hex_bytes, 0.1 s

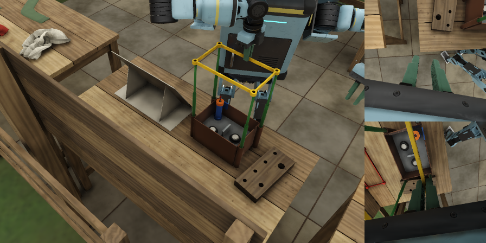R 250 732 953, 2 100 -2, 68 0 74, 5. L 629 805 796, -24 96 -17, -57 0 82, 24. Base. Camera 1195, 0 76 65, 100 0 0

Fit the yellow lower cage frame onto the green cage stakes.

805802899800800800FFF800800800800800800C84800800800
